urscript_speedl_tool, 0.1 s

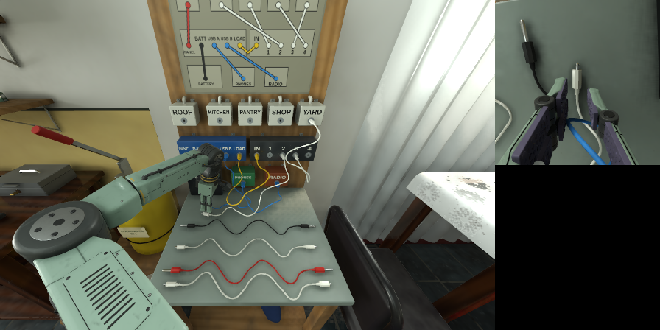R -166 515 492, -17 99 3, 16 0 99, 23. Base. Head 0 33. Camera 579, 0 54 84, 100 0 0

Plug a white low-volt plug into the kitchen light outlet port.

speedl(in_tool([-0.016, -0.004, 0.093, 0.00, 0.00, 0.00]), a=5)
rq_move(207)
set_base([0.000, 0.000, 0.00])
set_head([0.00, 0.00])
